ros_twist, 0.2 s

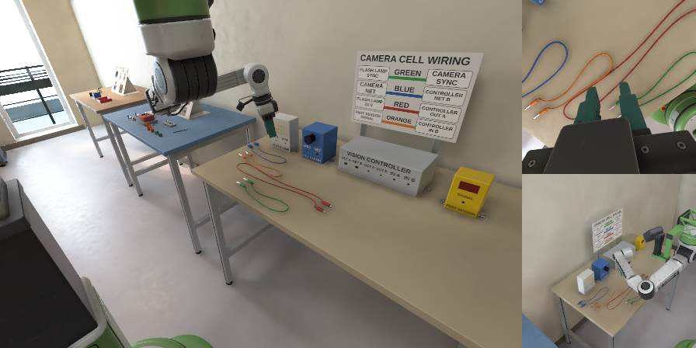R 714 153 209, 15 -9 -98, -52 -85 0, 28. Base. Camera 47 -557 595, 55 66 -51, 73 -68 -8

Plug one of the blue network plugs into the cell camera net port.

twist: {linear: {x: 0.028, y: 0.128, z: -0.033}, angular: {x: 0.00, y: -0.04, z: 0.73}}
gripper: {position: 0.028}
cmd_vel: {linear: {x: 0.000, y: 0.000}, angular: {z: 0.00}}
